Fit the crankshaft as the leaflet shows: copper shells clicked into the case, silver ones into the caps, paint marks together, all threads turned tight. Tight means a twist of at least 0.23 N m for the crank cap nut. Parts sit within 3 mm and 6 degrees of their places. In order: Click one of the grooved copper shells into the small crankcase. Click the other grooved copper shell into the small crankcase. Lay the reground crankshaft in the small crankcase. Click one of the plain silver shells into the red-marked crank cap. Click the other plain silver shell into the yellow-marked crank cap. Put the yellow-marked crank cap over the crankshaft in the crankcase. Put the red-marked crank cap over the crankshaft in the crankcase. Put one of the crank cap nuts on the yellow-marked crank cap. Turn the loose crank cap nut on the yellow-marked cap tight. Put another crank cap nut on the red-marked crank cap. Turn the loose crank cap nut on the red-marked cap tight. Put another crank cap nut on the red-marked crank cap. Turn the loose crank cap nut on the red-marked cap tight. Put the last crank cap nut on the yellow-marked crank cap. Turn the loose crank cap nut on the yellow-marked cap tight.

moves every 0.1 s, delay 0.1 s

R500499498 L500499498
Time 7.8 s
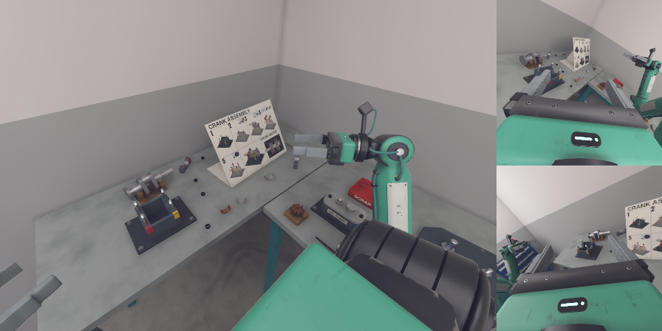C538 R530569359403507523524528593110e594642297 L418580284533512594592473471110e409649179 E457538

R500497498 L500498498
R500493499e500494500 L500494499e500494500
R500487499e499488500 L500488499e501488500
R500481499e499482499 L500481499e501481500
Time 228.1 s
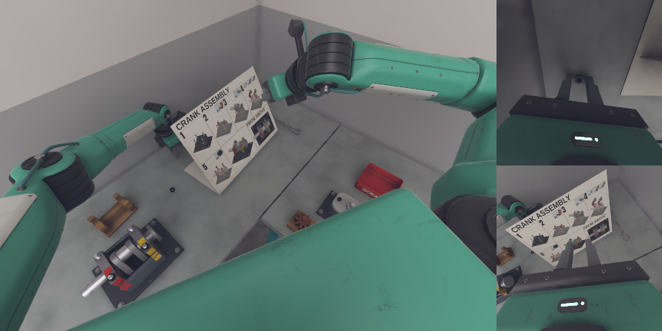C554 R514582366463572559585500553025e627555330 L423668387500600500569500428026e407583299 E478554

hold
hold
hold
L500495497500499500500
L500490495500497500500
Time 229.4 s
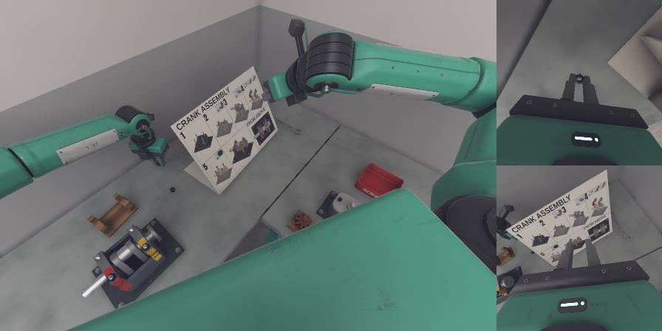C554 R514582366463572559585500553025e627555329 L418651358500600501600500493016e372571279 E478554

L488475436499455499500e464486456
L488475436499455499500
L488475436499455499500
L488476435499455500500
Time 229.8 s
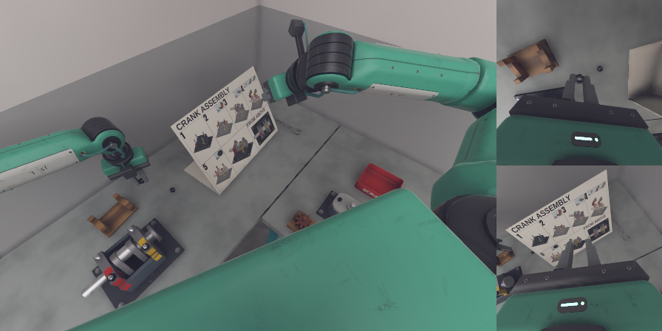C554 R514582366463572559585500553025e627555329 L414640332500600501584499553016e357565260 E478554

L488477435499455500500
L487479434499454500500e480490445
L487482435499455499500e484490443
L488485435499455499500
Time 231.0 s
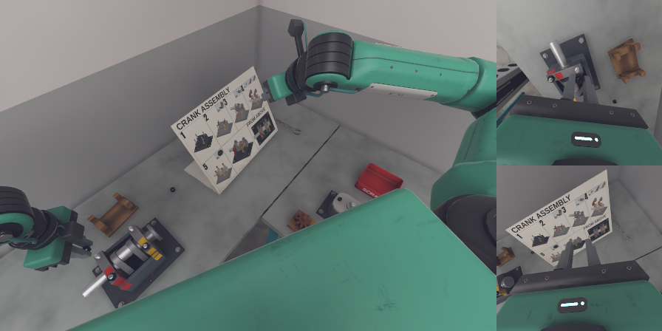C554 R514582367463572559585500553025e627556330 L404629279500600500470500595016e342560210 E478554

hold
hold
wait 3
L501499500
hold
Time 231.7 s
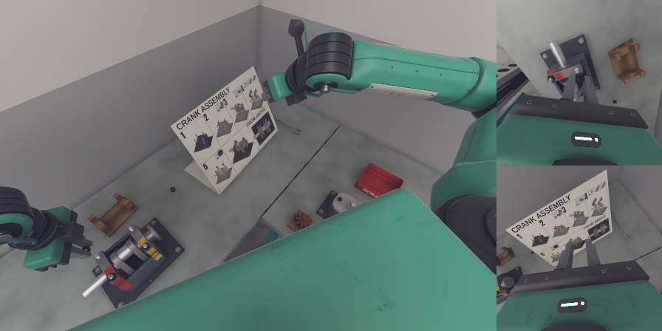C554 R514582367463572559585500553025e627556330 L404629279500600500470500595016e342560210 E478554

hold
hold
L501504498
L502509498
L503514497
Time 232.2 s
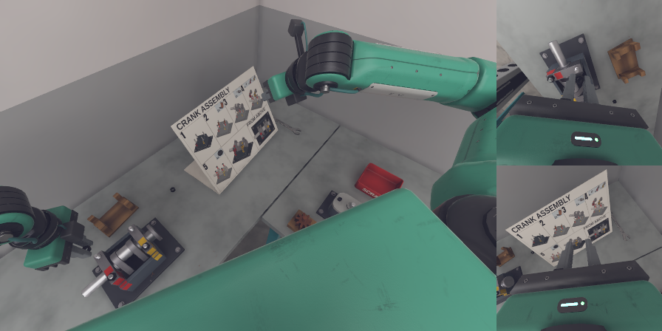C554 R514582367463572559585500553025e627556330 L404629279500600500470500595016e342560210 E478554

L503516497
L502514497
L501511498501500500500
L501509498
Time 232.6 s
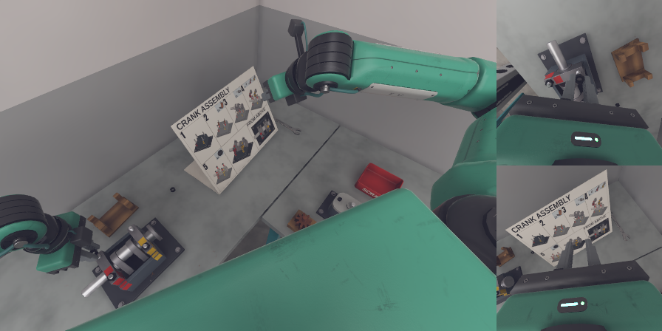C554 R514582367463572559585500553025e627556330 L405635278500600500470500595016e343562211 E478554

L500507498
L500507499
L500509499
hold
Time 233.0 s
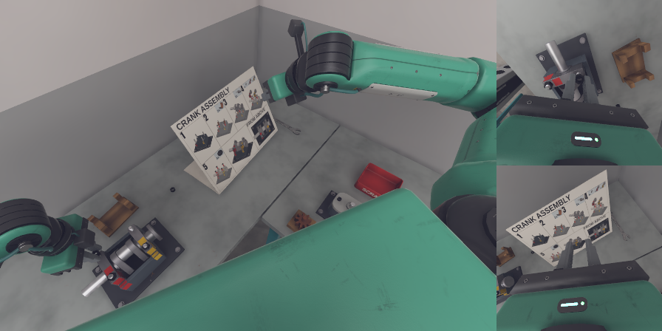C554 R514582367463572559585500553025e627556330 L404637279500600501470499595016e342563212 E478554

hold
hold
L500507498
L500504498
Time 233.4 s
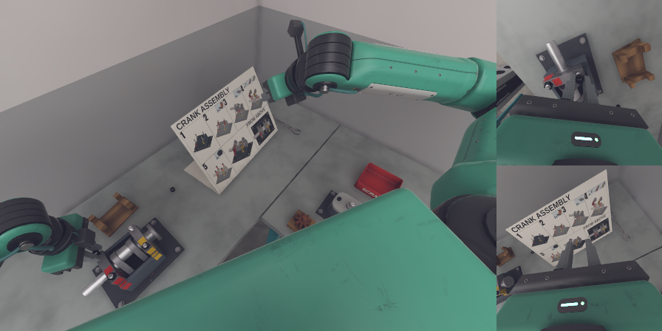C554 R514582367463572559585500553025e626556330 L404637279500600501470499595016e342563212 E478554

L500503498
L500502498
L499502498
L499502499
hold
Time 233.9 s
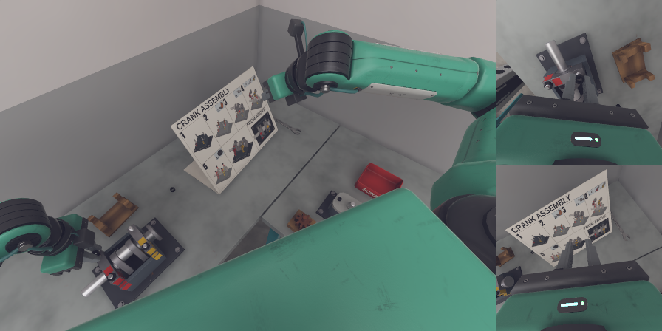C554 R514582367463572559585500553025e627556330 L405637278500600501470499595016e342563211 E478554

L500502500
L501502499
hold
L502502499500500500500
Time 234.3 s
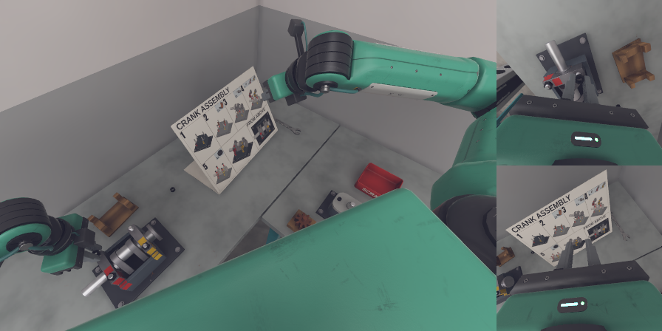C554 R514582367463572559585500553025e627556330 L405637279500600501470500595016e342563212 E478554

hold
L502502497
L501502496
hold
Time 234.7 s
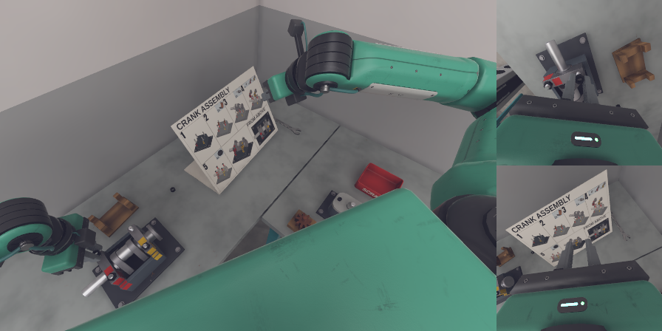C554 R514582367463572559585500553025e627556330 L405637278500600501470499595016e343563212 E478554

L500502496
L499502495
L498502496
hold
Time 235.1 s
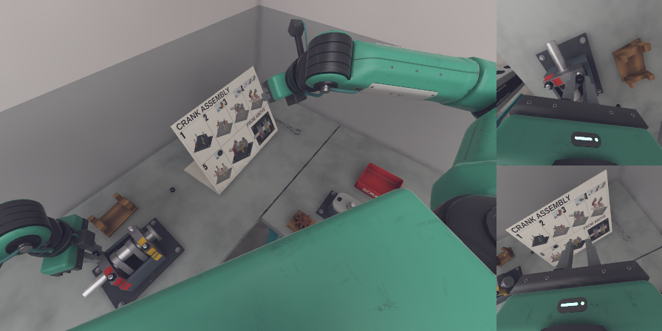C554 R514582367463572559585500553025e627555330 L405637278500600501470499595016e342563211 E478554

L500502499
hold
L501501499
L501501499501500499500
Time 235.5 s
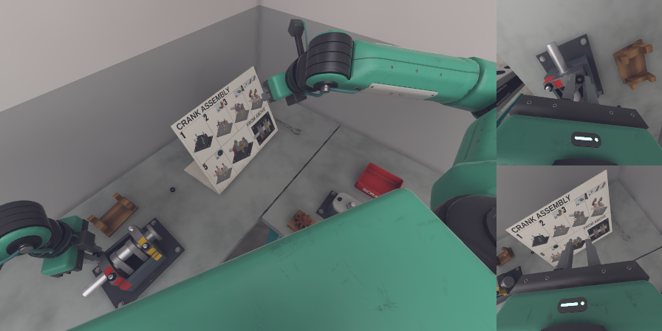C554 R514582367463572559585500553025e627555330 L404638278500600500470500595016e343563210 E478554

L501502499502500499500
L500502499502500499500
L500502499
L501502499501500499500
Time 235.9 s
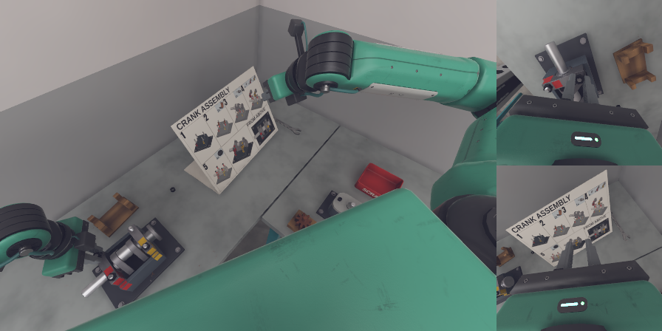C554 R514582367463572559585500553025e627555330 L405639278501600502470498595016e343564209 E478554

L501503499
L501504499502500499500
L501504500
L501503500
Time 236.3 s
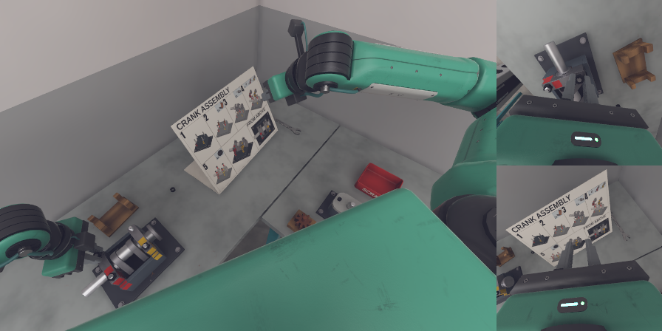C554 R514582367463572559585500553025e627556330 L404639278502600503470497595016e343564209 E478554

hold
L500502500
hold
L500499499500500500500
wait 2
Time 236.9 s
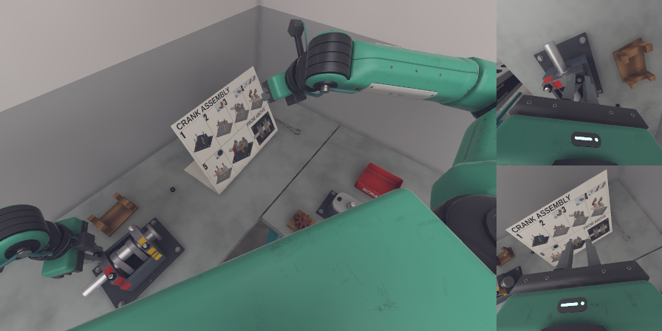C554 R514582367463572559585500553025e627556330 L404639278502600504470497595016e343564208 E478554

hold
hold
L500500499498523502500
L500501499497546503500
L500501499498557503500e500498511
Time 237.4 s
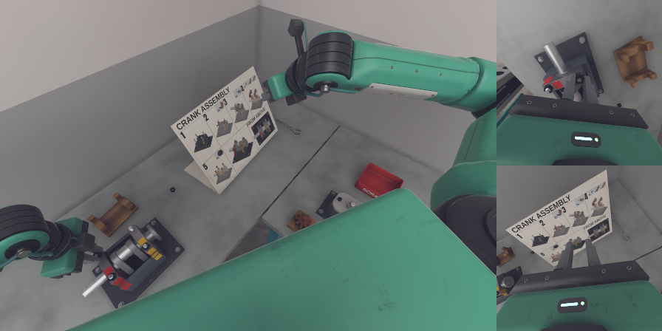C554 R514582367463572559585500553025e627555330 L404639278502600503481498598016e343564209 E478554

L500501499499558502500
L500501499500558501500
L500501500500559500500e500496504
L500501500500558500500
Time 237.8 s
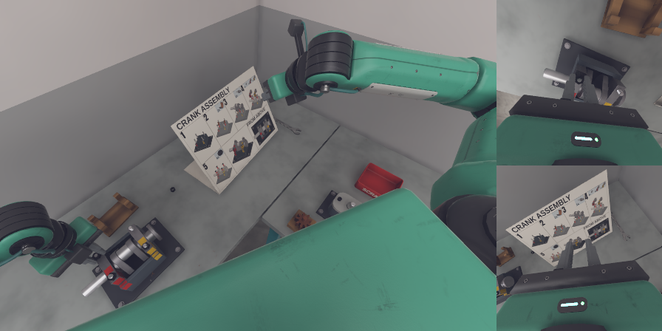C554 R514582367463572559585500553025e627556330 L404639278500600500559500581016e342563211 E478554

L501501500500558500500
L501501500500558500500
L501501500500559500500e500495505
L502501500500558500500
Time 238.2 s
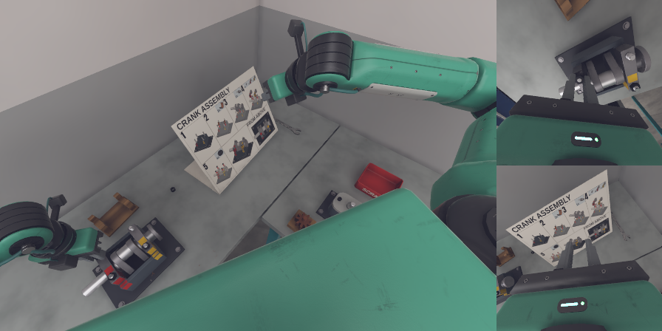C554 R514582367463572559585500553025e627556330 L404639278500600500599500511016e343562212 E478554

L502501500500558500500
L502501500500559500500
L503501500500559500500e500496506
L503501500500558500500
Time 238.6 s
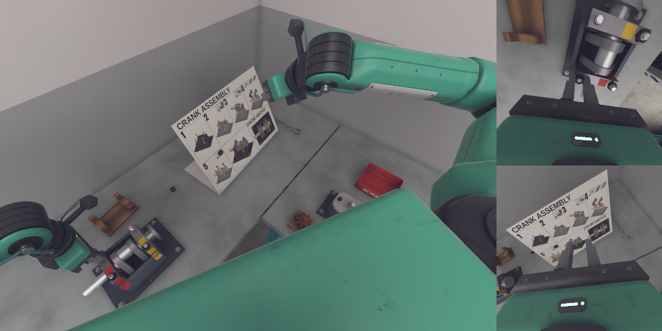C554 R514582367463572559585500553025e627556330 L404639278500600500575500434016e343560212 E478554

L503501500500558500500
L503501500500559500500e500496505
L503501499500559500500
L503501499500559500500
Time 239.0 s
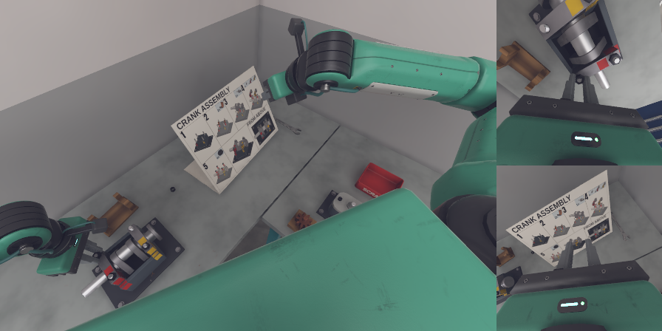C554 R514582367463572559585500553025e627555330 L404639278500600500502500400016e342558213 E478554

L503501499500558500500e501497506
L503501498499559500500
L503501498499559500500
L503501498499559500500e500495507
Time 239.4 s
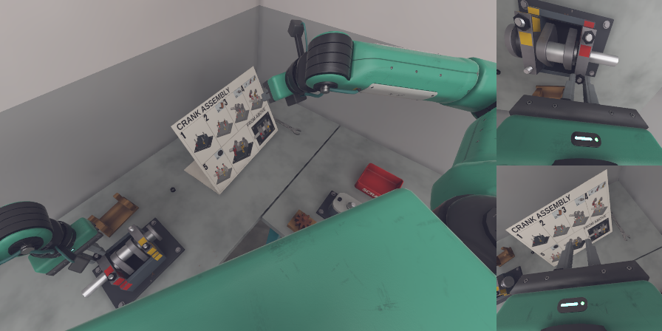C554 R514582367463572559585500553025e627556330 L404639278500600501427500431016e342556214 E478554

L503501498500558500500
L502501498500558500500
L502501497499555501500
L502501497499535501500
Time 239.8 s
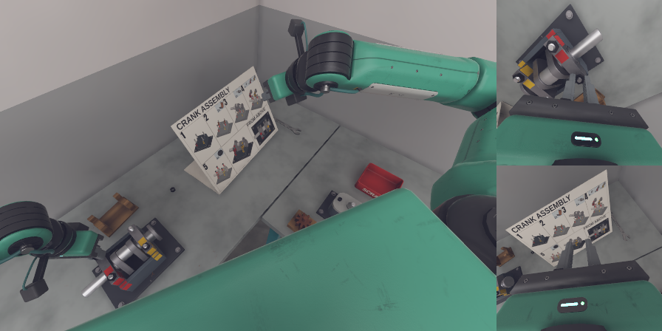C554 R514582367463572559585500553025e627555330 L404639278500600501400500508016e342554215 E478554

L501501498500514500500
L501501498500503500500
hold
L500499499
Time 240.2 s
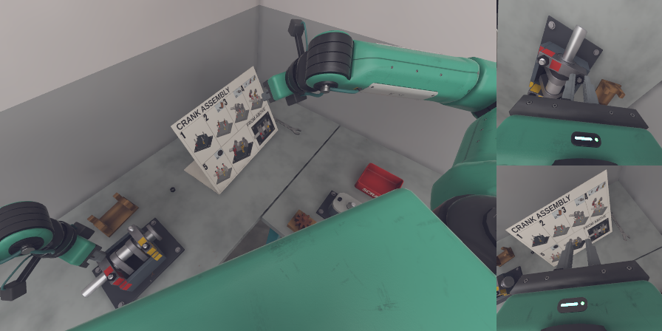C554 R514582367463572559585500553025e627555330 L404639278500600501408500539016e342554215 E478554

hold
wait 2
L501500498500499500510
L501500497500495500509
L501495498500475500500
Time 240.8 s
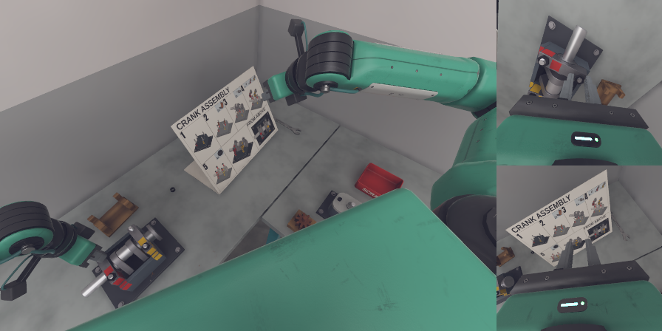C554 R514582367463572559585500553025e627555330 L404639278500600500407500538026e342554215 E478554

L500490499500454500500
L500492499500443500500e500502498
L500497498500440500500e500502499
L501499499500439500500
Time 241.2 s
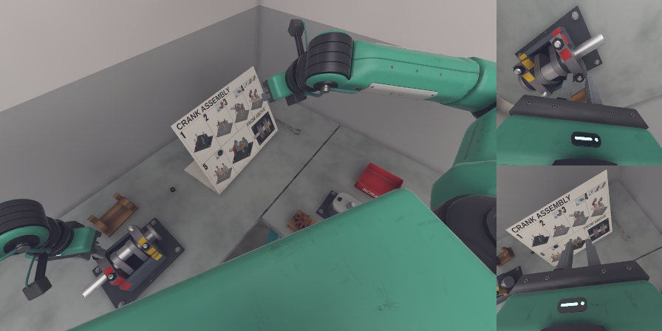C554 R514582367463572559585500553025e627555330 L404637278500600500403500475025e342555214 E478554

L501499499501439500500
L501499499501439500500e500504499
L500499499501439500500
L500500499500438499500e500501500
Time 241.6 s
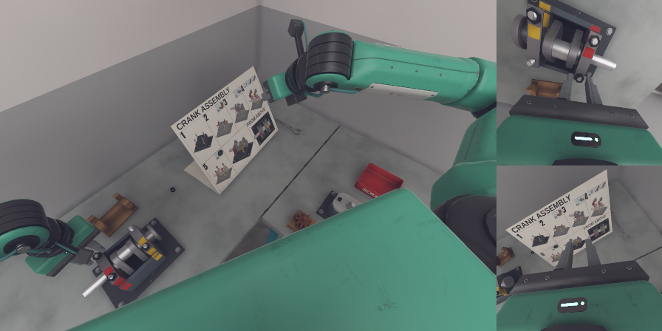C554 R514582367463572559585500553025e627556330 L404637278499600500457500410025e342557213 E478554

L500500499500439499500
L500499500501440500500
L501499499500439500500
L501500498500439500500e501503502
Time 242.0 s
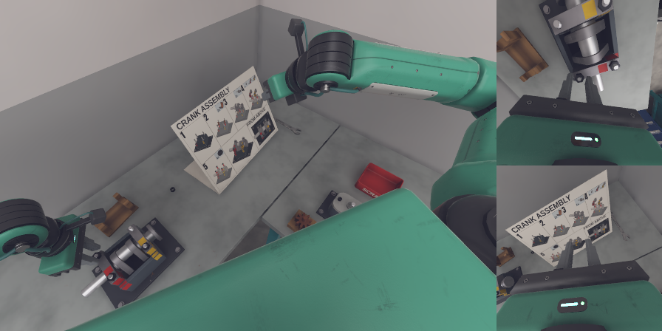C554 R514582367463572559585500553025e627555330 L404637278500600500542500409025e342558212 E478554

L500500499500439500500
L500499499501439500500
L500499499501438500500
L501499499500439500500e500501502
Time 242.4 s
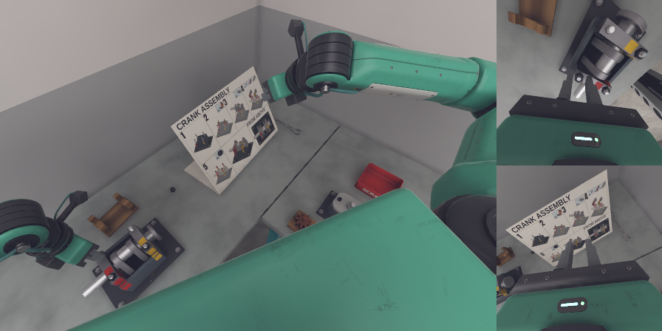C554 R514582367463572559585500553025e627556330 L404637278500600500596500474025e342560212 E478554

L501500499500439500500
L500499500500440500500
L500500499500439500500
L500499499500438500500e500503500
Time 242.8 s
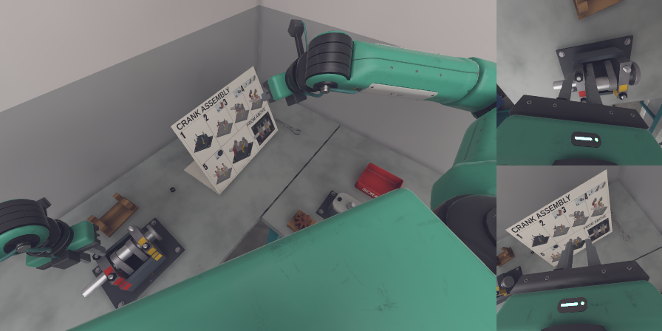C554 R514582367463572559585500553025e627556330 L404637278500600500582500557025e342561211 E478554

L501500499500438500500
L501503499500439500500
L501507499500443500500
L500506499500463501500e500503503
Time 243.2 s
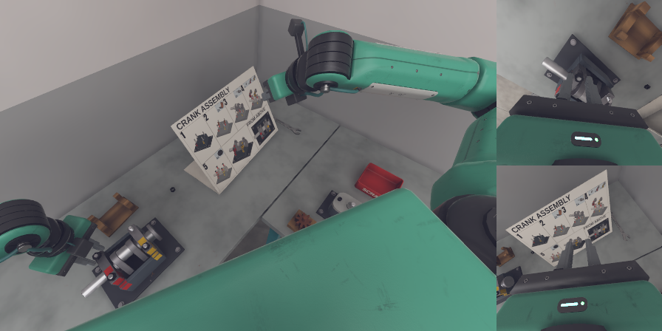C554 R514582367463572559585500553025e627555330 L404638278500600500509500600025e343563211 E478554

hold
L500499499500498500500
hold
hold
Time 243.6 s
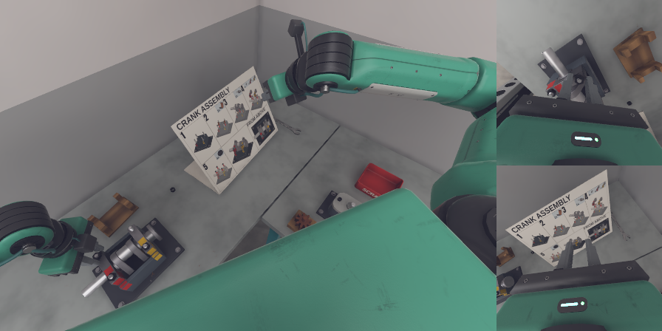C554 R514582367463572559585500553025e627556330 L404639278500600500487500599025e343564211 E478554

L501499499500500500475
hold
hold
hold
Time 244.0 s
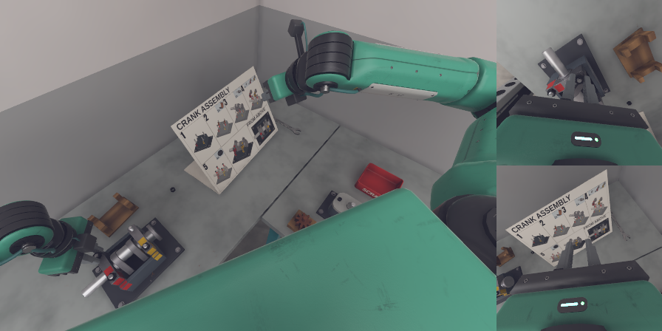C554 R514582367463572559585500553025e627556330 L404639278500600500487500599016e343564211 E478554

L501500499501504500500
L501500499500524500500
L501500499500547500500
L500500499500559500500e500496503
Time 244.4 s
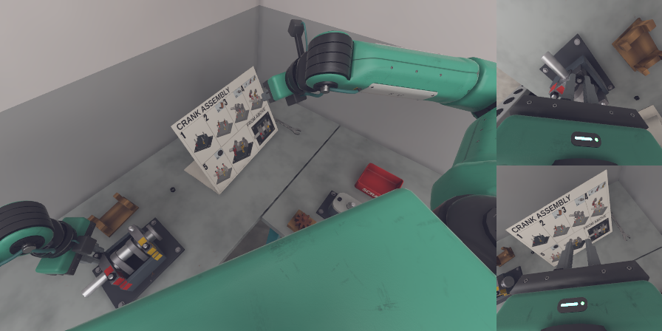C554 R514582367463572559585500553025e627556330 L404639278500600500509500600016e343564211 E478554

L500500499500561500500
L501500499500561500500
L501500499500561500500e500496504
L501500499500561500500
